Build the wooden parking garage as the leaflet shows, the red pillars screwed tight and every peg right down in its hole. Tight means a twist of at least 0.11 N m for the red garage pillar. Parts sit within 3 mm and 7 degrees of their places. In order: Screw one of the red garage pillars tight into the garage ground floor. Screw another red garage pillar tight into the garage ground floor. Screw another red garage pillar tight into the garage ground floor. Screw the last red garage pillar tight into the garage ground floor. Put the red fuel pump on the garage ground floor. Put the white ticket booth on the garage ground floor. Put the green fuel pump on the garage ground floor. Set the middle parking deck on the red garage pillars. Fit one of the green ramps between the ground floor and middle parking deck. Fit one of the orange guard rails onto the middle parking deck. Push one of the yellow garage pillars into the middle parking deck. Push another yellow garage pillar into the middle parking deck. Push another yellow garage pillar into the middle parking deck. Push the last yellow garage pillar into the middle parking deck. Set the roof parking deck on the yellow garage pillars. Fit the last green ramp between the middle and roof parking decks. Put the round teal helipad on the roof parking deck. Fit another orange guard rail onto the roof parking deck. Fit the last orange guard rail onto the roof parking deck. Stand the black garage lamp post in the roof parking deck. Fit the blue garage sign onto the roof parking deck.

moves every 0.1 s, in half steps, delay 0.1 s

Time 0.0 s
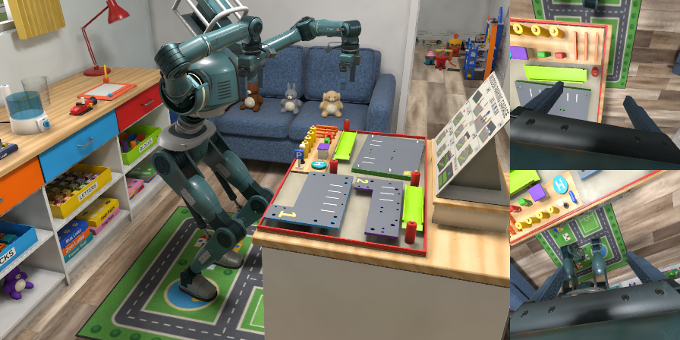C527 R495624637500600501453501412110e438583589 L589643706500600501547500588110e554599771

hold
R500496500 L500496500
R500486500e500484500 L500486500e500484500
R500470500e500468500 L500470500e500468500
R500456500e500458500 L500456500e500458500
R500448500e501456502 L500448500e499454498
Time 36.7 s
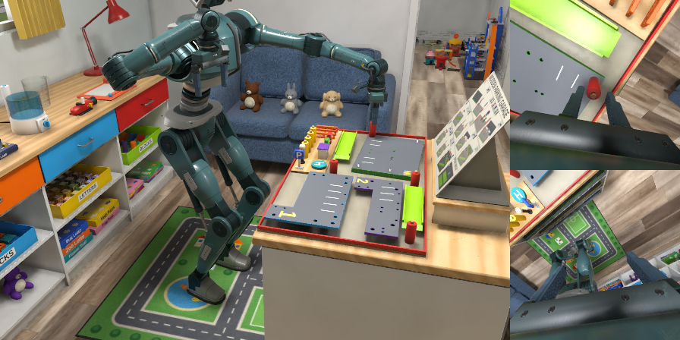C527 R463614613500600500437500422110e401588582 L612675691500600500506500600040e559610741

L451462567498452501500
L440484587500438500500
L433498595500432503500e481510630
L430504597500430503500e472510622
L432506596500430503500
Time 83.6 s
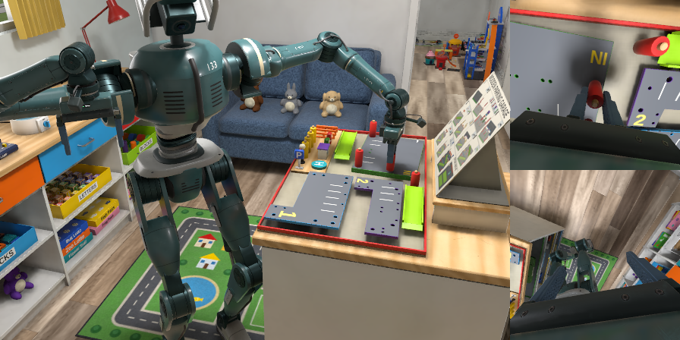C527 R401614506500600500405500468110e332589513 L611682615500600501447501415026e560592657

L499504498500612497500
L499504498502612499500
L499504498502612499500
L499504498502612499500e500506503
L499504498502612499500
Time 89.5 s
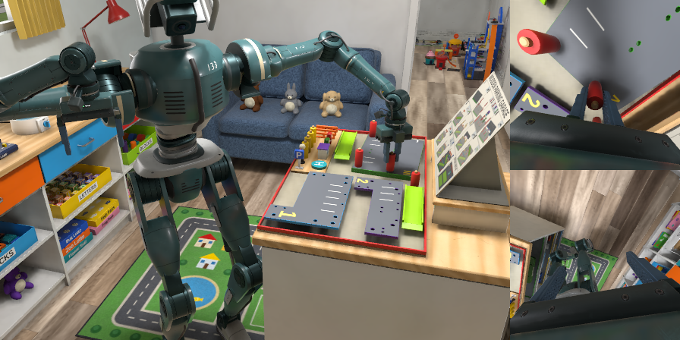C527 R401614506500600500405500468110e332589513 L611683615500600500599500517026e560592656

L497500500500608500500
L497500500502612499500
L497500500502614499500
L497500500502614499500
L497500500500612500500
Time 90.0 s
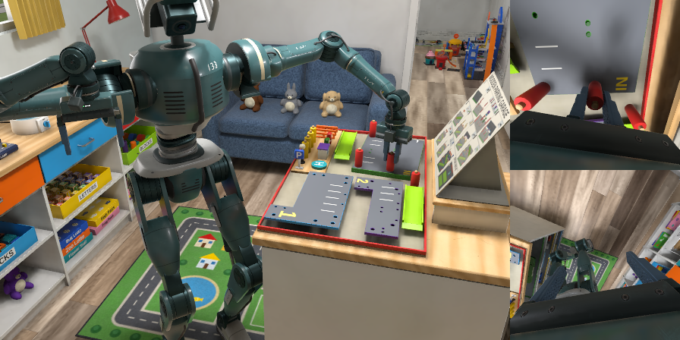C527 R401614506500600500405500468110e332589513 L612683615500600501572501431026e560591656

L497500500500612500500
L497500500502614499500e498502504
L497500500500614497500
L497500500499612498500
L497500500500612500500
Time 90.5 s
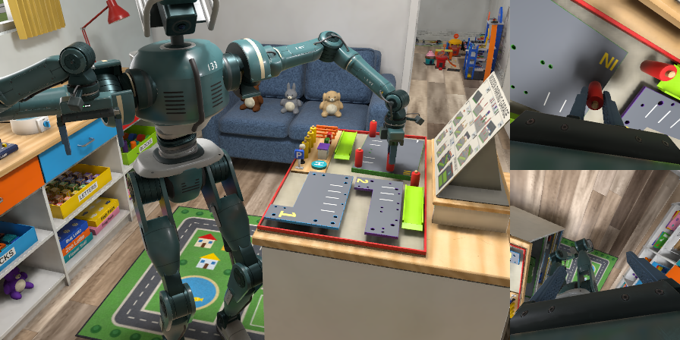C527 R401614506500600500405500468110e332589513 L612683615501600501480501402026e560592656

L497500500502614499500
L497500500502614499500
L497500500502612499500
L497500500502612499500
L498500501502612499500
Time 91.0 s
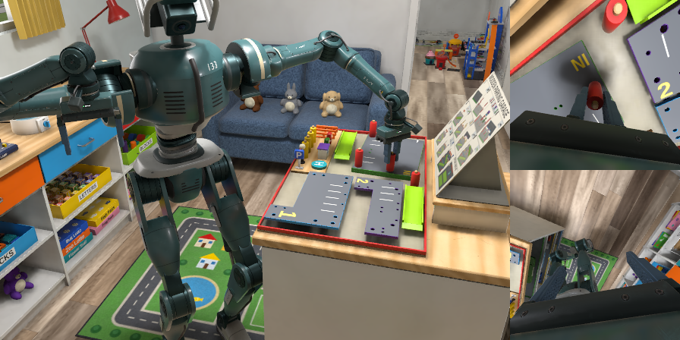C527 R401614506500600500405500468110e332589513 L612683615501600500407501464026e560591656

L498500501500614497500e499508506
L500498500500614497500
L499498498500612497500
L499498498500612497500
L500498500500610497500
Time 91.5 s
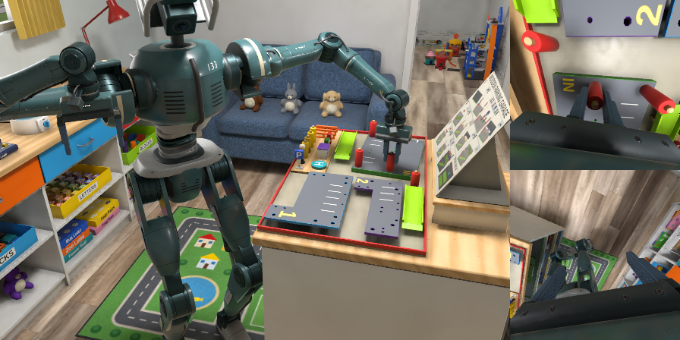C527 R401614506500600500405500468110e332589513 L611683615500600499427500568026e560592657

L500498500499612498500
L499498498499610498500
L499498498499610498500
L499498498499594498500
L499498498499554498500
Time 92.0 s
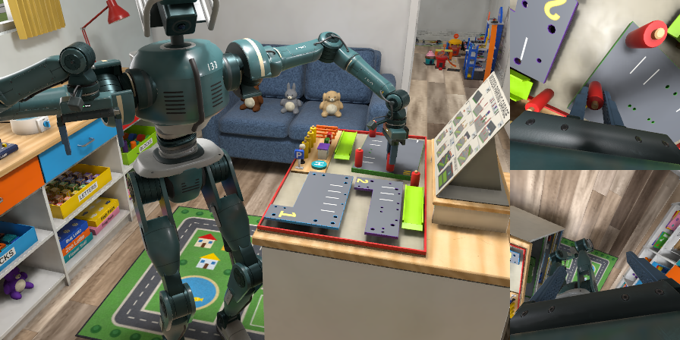C527 R401614506500600500405500468110e332589513 L611683615499600500509500600026e560592656

hold
hold
L499498498497500500510
hold
hold
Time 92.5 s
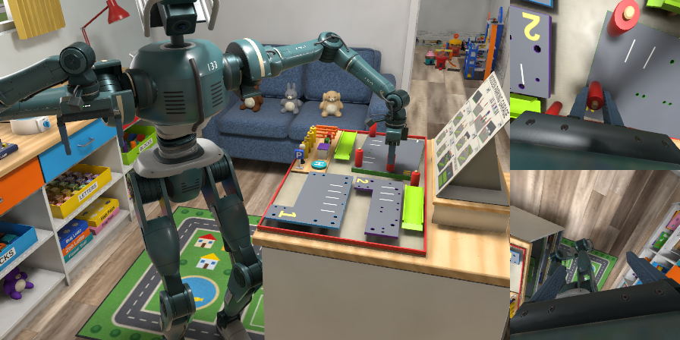C527 R401614506500600500405500468110e332589513 L611683615499600500533501595028e560592656

L501500502500498500500
L501500502500496500500
L500500500500464500500
L500500500500420500500
L500500500500396500500
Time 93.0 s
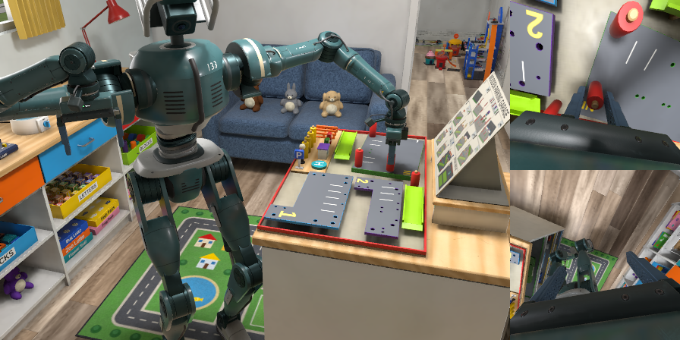C527 R401614506500600500405500468110e332589513 L611683615499600499523501597036e560592656

L500500500498390501500
L500500500498390501500
L500500500500390503500
L500500500501390502500
L500500500500390500500e500504503
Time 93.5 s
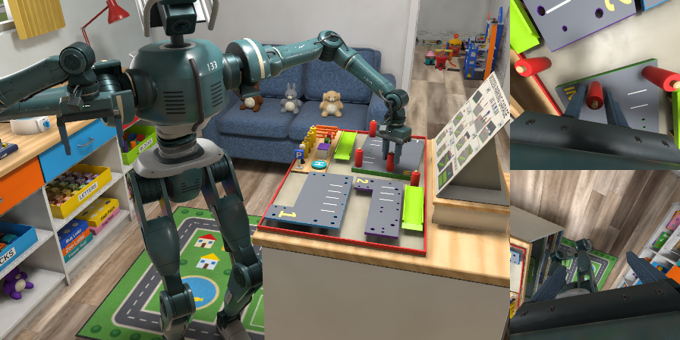C527 R401614506500600500405500468110e332589513 L611683615500600499432501573036e560591656

L500500500500390500500
L500500500498390501500
L500500500498388501500
L500500500500390500500
L500500500500390500500
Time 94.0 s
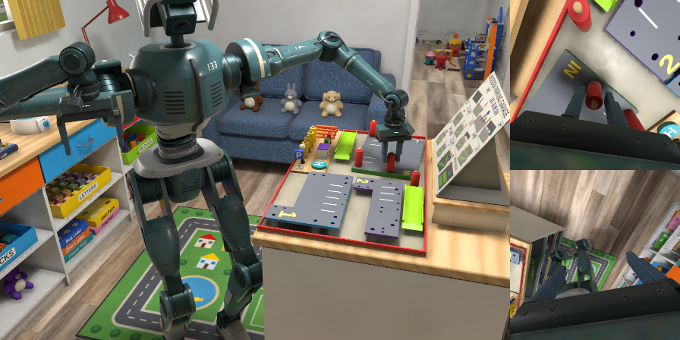C527 R401614506500600500405500468110e332589513 L611683615501600499402501481036e560592656

L500500500498390501500
L501500502500388503500
L501500502501390502500
L500500500500390500500
L499500498500390500500e500506503
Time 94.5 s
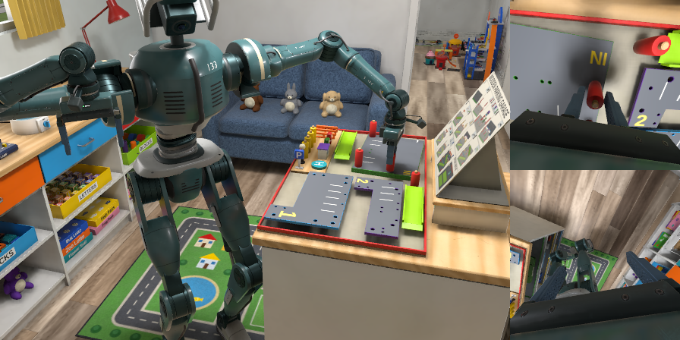C527 R401614506500600500405500468110e332589513 L612683615500600501464501407036e560591656

L500500500498390501500
L500500500498390501500
L498500501501390502500
L499500498501390502500
L500500500500390500500
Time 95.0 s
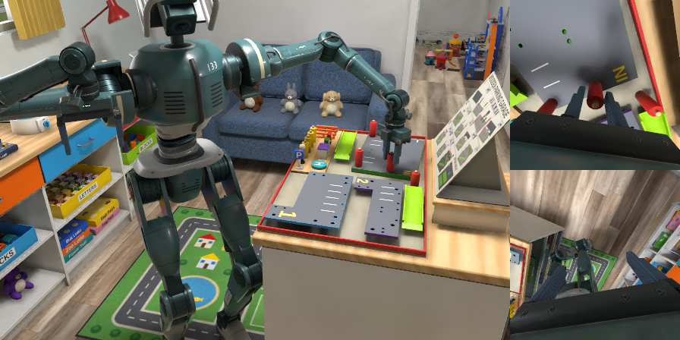C527 R401614506500600500405500468110e332589513 L611682615500600501559501419036e560592656

L500500500498390501500
L500500500498390501500
L500500500500392503492
L500500500500426500500
L500500500500468500492
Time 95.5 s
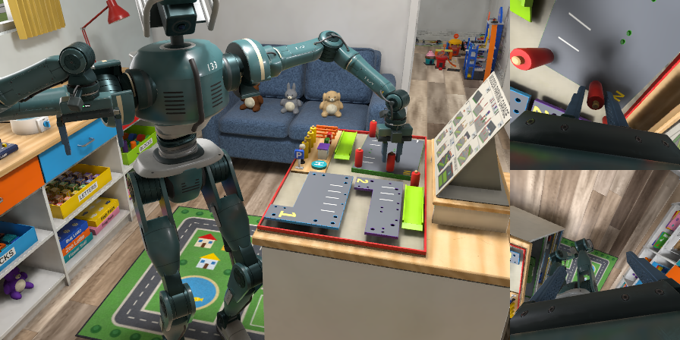C527 R401614506500600500405500468110e332589513 L611683615499600500600501506031e560592656

L498500501500494500492
hold
hold
L498500501501504502492
L498500501501536502500
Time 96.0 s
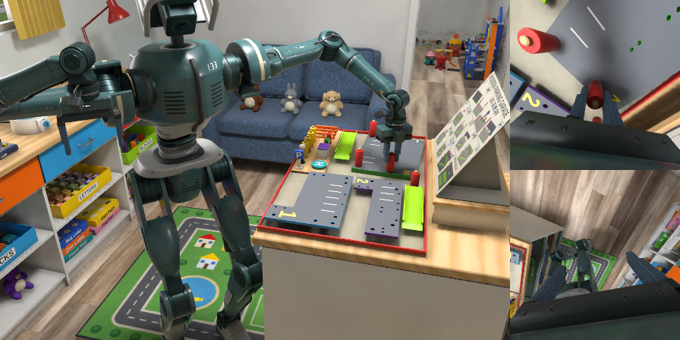C527 R401614506500600500405500468110e332589513 L611683615500600500598500520026e560591656

L498500501500580500500
L498500501500604500500
L498500501502610499500
L498500501502610499500
L498500501502610499500e499508506
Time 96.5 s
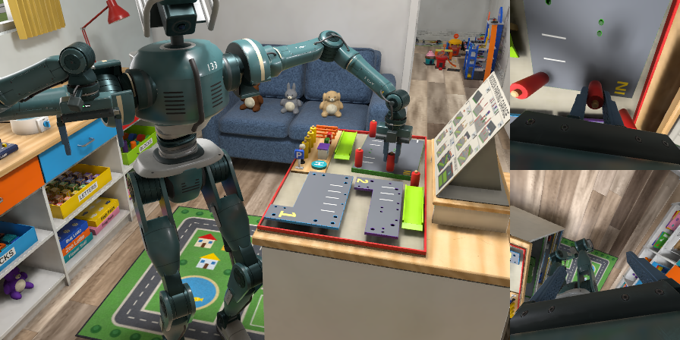C527 R401614506500600500405500468110e332589513 L611683615499600501578501438026e560591656

L500500500502610499500
L500500500502612499500
L500500500499612498500
L500500500499610498500
L500500500500610497500
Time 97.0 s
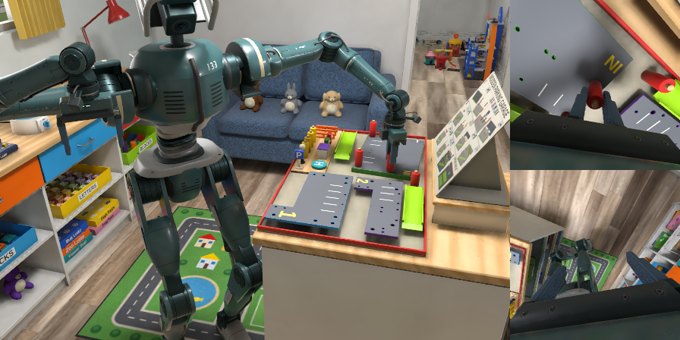C527 R401614506500600500405500468110e332589513 L611683615500600501499501400026e560592656

L500500500500612497500
L500500500500610500500
L500500500500610500500
L499500498500610497500
L499500498500610497500
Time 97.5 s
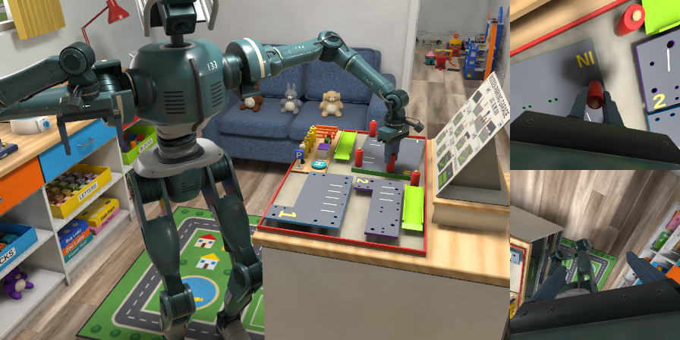C527 R401614506500600500405500468110e332589513 L611683615501600500415501447026e560592656

L499498498502610499500
L499498498502612499500
L499498498500612497500
L499498498500610497500
L499498498500610497500
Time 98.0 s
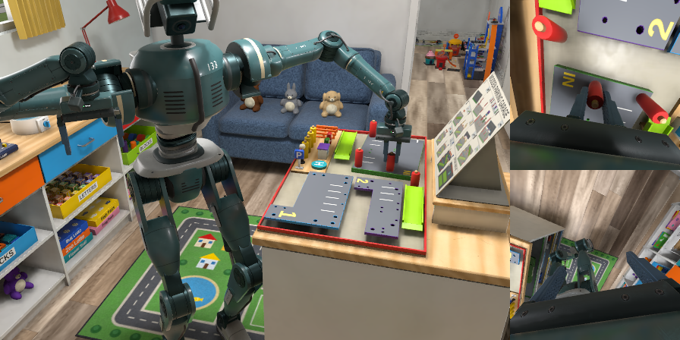C527 R401614506500600500405500468110e332589513 L611683615500600499410500544026e560591656

L499498498499610498500e498504504
L499498498499610498500
L499498498499610498500
L499498498499612498500
L499498498499608498500
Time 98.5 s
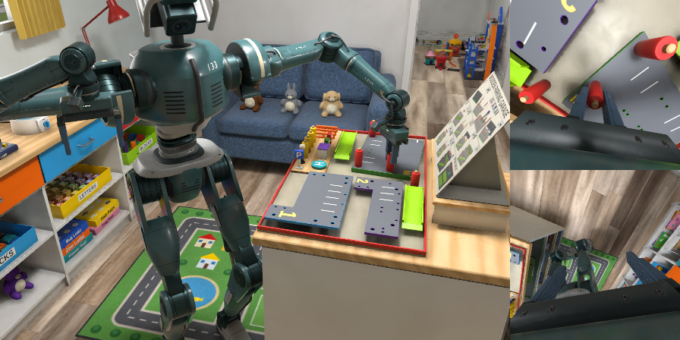C527 R401614506500600500405500468110e332589513 L611683615499600500489500599026e560592656

L499498498499574498500
L499498498499532498500
hold
hold
L497498500497498500510
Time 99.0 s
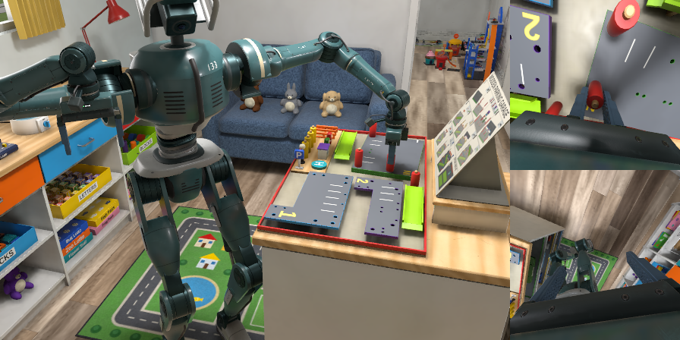C527 R401614506500600500405500468110e332589513 L611683615499600500533500595026e560592656

hold
hold
L500500500500500500500
L502500499500496500500
L502500499500464500500
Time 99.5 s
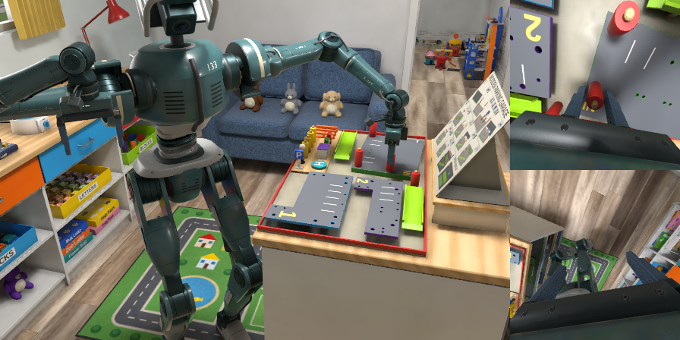C527 R401614506500600500405500468110e332589513 L611683615499600499532501595036e560592656

L500500500500422500500
L501500502498396501500
L501500502498390501500
L500500500500388500500e498502504
L500500500501390502500
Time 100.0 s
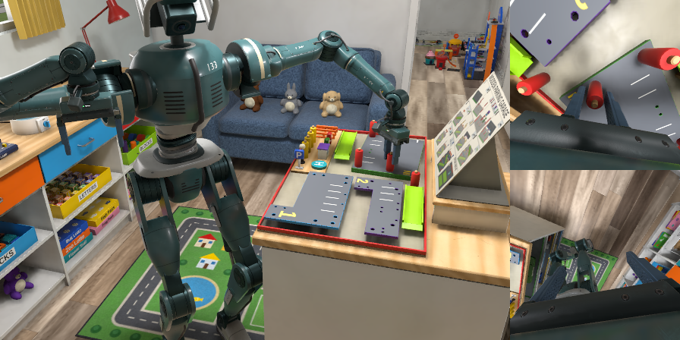C527 R401614506500600500405500468110e332589513 L611683615500600499456501590036e560591656

L502498499498390501500
L500500500498390501500
L500500500500390500500
L500500500501390502500
L500500500498390501500
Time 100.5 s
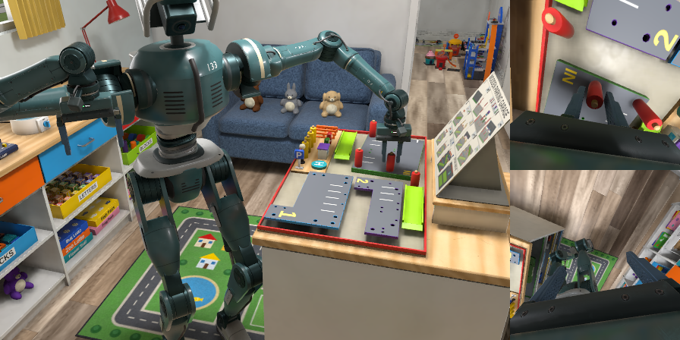C527 R401614506500600500405500468110e332589513 L611683615501600500400501501036e560592656

L500500500498390501500
L500500500500388500500
L500500500501388502500
L500500500500390500500e501506502
L500500500500390500500
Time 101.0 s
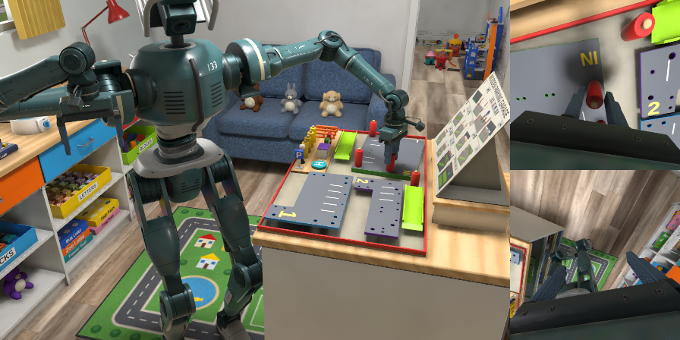C527 R401614506500600500405500468110e332589513 L611683615501600501438501422036e560591656

L500500500498390501500
L498502501500390503500
L500500500500390500500
L500500500500390500500
L500500500498390501500
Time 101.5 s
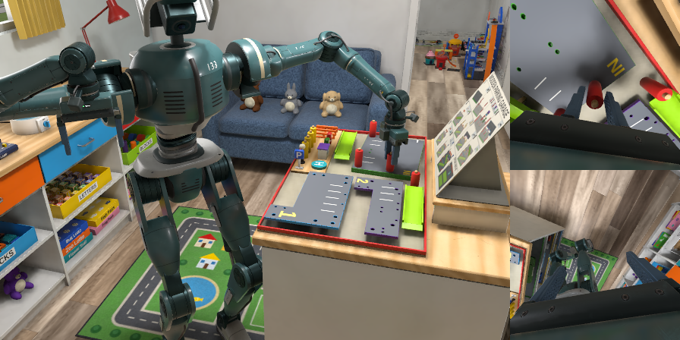C527 R401614506500600500405500468110e332589513 L611683615500600501533501405036e560592656

L500500500498390501500
L500500500501388502500
L500500500501388502500
L499500498498390501500
L500500500498394501492
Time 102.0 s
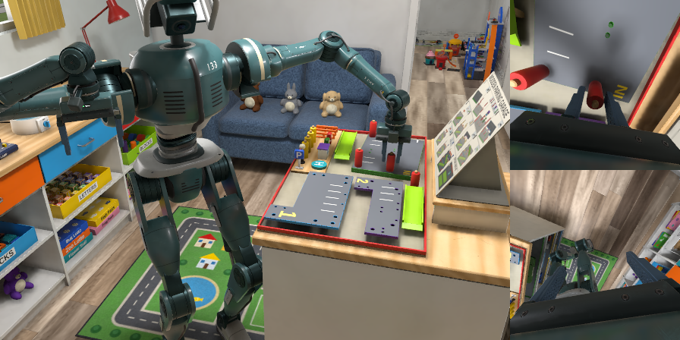C527 R401614506500600500405500468110e332589513 L611683615499600501597501478036e560591655

L500500500500426500500e498504504
L500500500500468500492
L499498498500494500492
hold
hold
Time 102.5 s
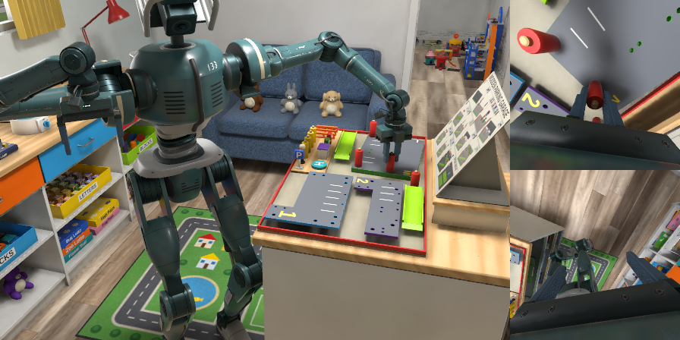C527 R401614506500600500405500468110e332589513 L611683615500600500598500521026e560592656

L500498500500504500492
L500498500500536500500
L500498500500578500500
L500498500500604500500
L499498498502610499500
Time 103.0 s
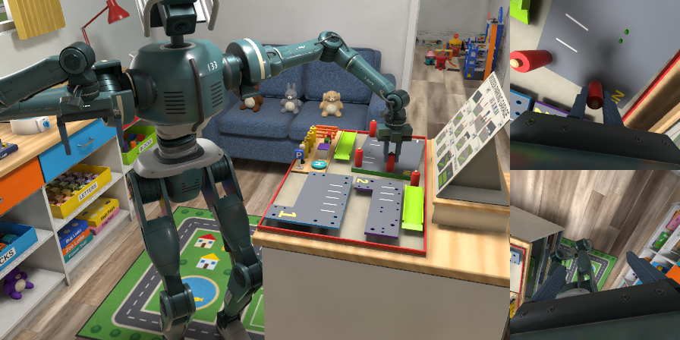C527 R401614506500600500405500468110e332589513 L611683615499600500599501484026e560592656

L500498500502610499500
L500498500500610500500
L500498500500610500500
L500498500500610497500
L500498500500610497500
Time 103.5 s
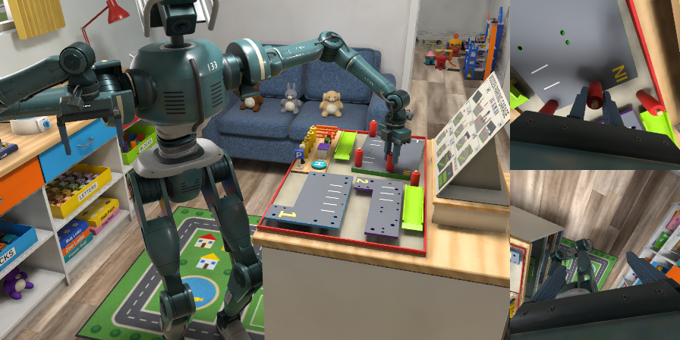C527 R401614506500600500405500468110e332589513 L611683615500600501539501408026e560592656

L500498500500610497500
L500498500500610500500
L500498500500610500500e497502505
L500498500500610497500
L500498500500610497500
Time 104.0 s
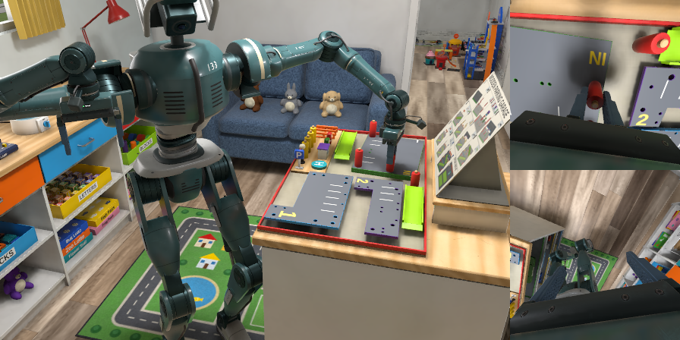C527 R401614506500600500405500468110e332589513 L611683615501600500435501424026e560592656

L500498500500610497500
L500498500502610499500
L500498500500610497500
L500498500500610497500
L500498500500610497500
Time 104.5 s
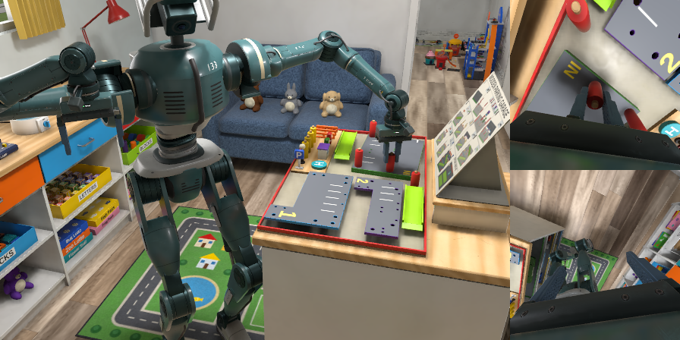C527 R401614506500600500405500468110e332589513 L611683615500600499401500513026e560591656

L500498500500610497500
L500498500500612497500
L500498500500612497500e496506508
L500498500500610497500
L500498500499608498500
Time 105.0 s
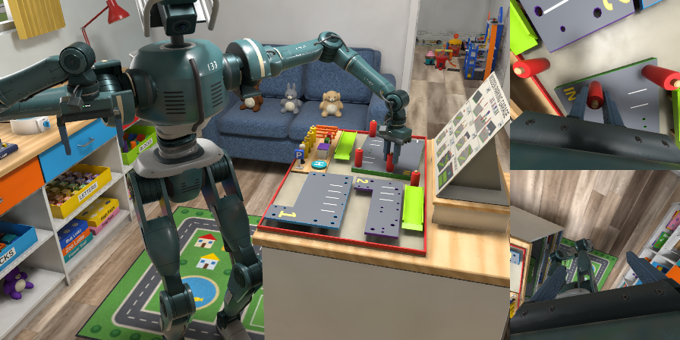C527 R401614506500600500405500468110e332589513 L611683615499600500458500591026e560593657

L500498500499576498500
hold
L502498499497508497500
hold
L502498499499502498490
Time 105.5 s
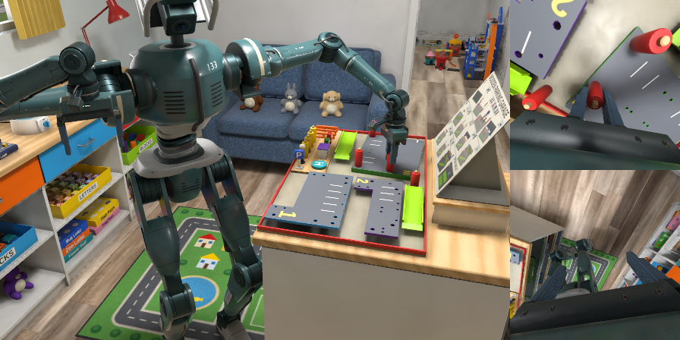C527 R401614506500600500405500468110e332589513 L611683615500600500490500599026e560593656

L500498500499514498500
L500498500499528498500
L500498500498524501500
hold
hold
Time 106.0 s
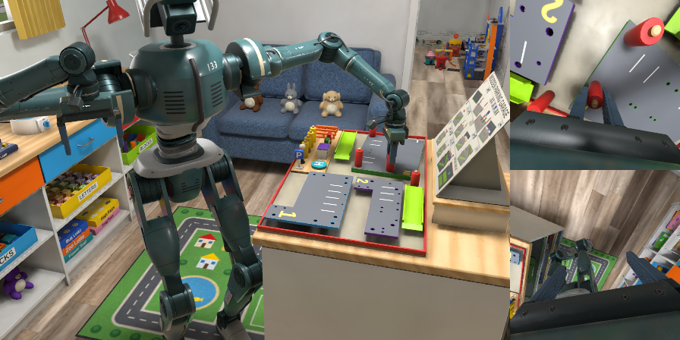C527 R401614506500600500405500468110e332589513 L611683615499600500504500600025e560593656

L502500499499516498500
L502500499499530498500
L499500498499524498500
L499500498
hold
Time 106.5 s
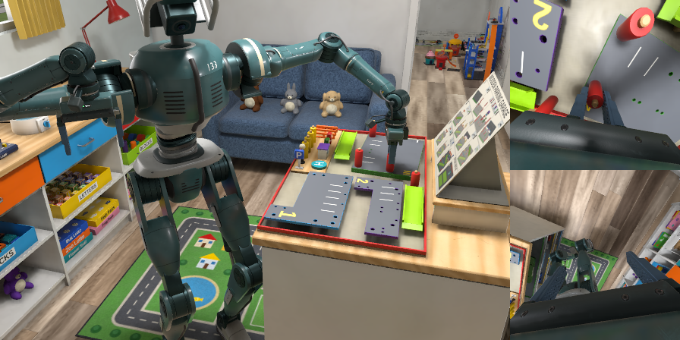C527 R401614506500600500405500468110e332589513 L611683615499600500517500599025e560593656

hold
L499500498498502501514
hold
L500500500499502498500
hold
L500490503
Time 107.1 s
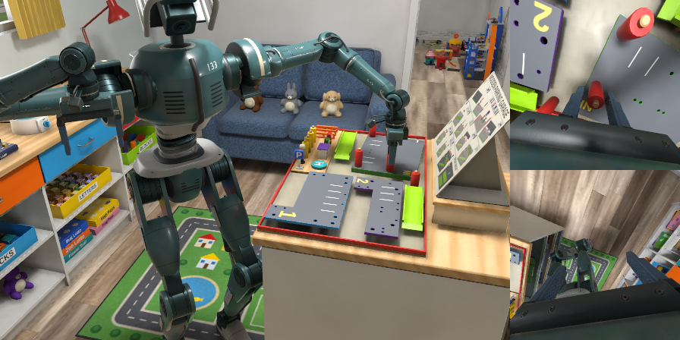C527 R401614506500600500405500468110e332589513 L611683614499600499518501598039e560593656

L500474500
L502452499500496500500
L503432495500488500500
L509434482500472500500
L516456466498450501500
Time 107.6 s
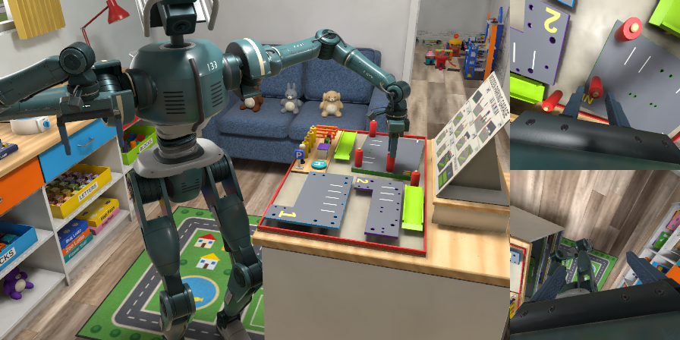C527 R401614506500600500405500468110e332589513 L612671614500600499512501599039e558590659

L522482455500434503500
L526498453501426502500
L524504451500424500500
L524504451500424500500
L524504451500424500500
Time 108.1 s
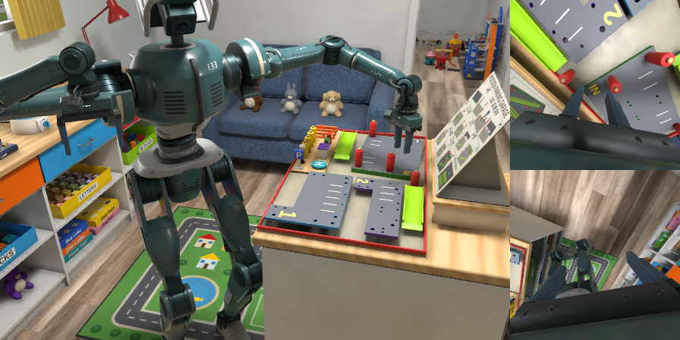C527 R401614506500600500405500468110e332589513 L617668603500600499458501591039e563595652

L524506451500426500500
L522504455500430500500
L521504459500436500500
L517508470500452500500
L510516481500470500500
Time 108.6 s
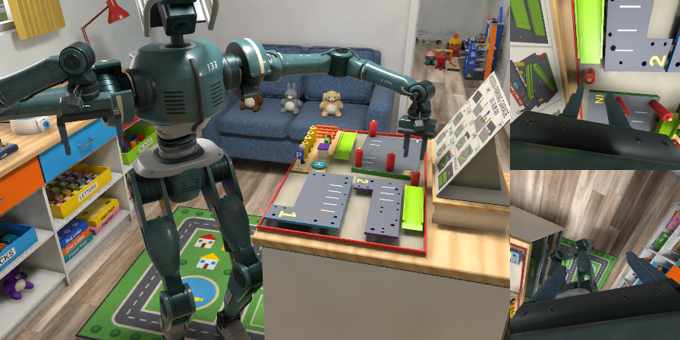C527 R401614506500600500405500468110e332589513 L623669591500600500411500547039e568603641

L504516492499486498500
L502510499
hold
L500500500500500500500
hold
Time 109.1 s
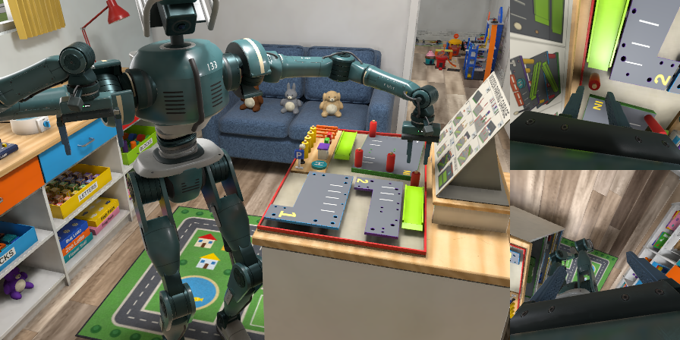C527 R401614506500600500405500468110e332589513 L625672589501600499406501533039e568605638

hold
L502518499
L500538497501498502500
L500554497
L502558499e503512482
L500554500
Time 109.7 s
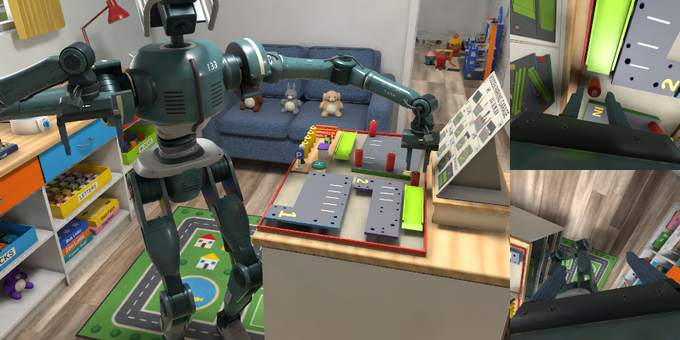C527 R401614506500600500405500468110e332589513 L625680588500600500405500533039e569607635

L500540500
L500524500
L500508500
hold
L500498500500498500492
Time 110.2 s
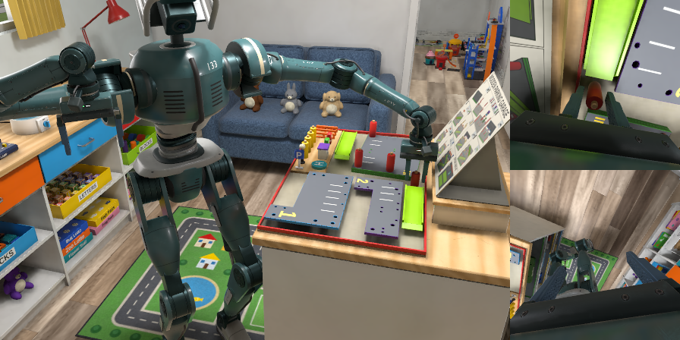C527 R401614506500600500405500468110e332589513 L625688588500600500405500533039e569609633

L500500500
hold
L500500500500500500492
hold
L500500500500500500492
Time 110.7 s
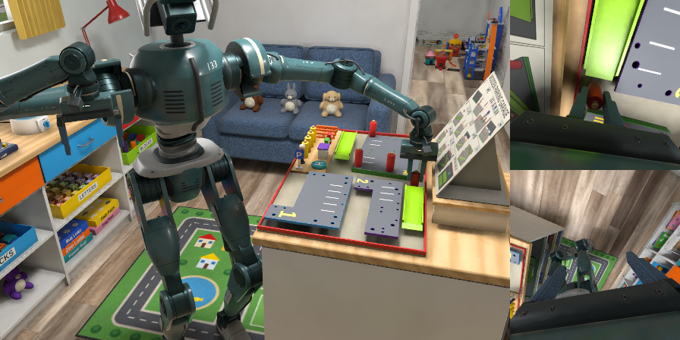C527 R401614506500600500405500468110e332589513 L625687588500600500405500532026e569609633

hold
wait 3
L500482500
L500464500
L501446502500488500500
L500440500500474500500
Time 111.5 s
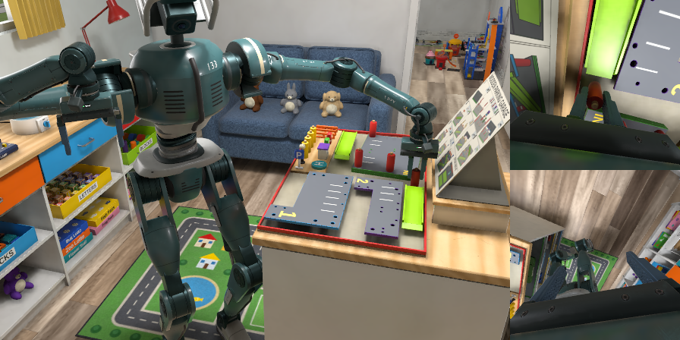C527 R401614506500600500405500468110e332589513 L625684588500600500405500532026e569608634

L500450500500456500500
L500468500500442500500
L500484500500432500500
L500492500501428502500
L500496500500426503500
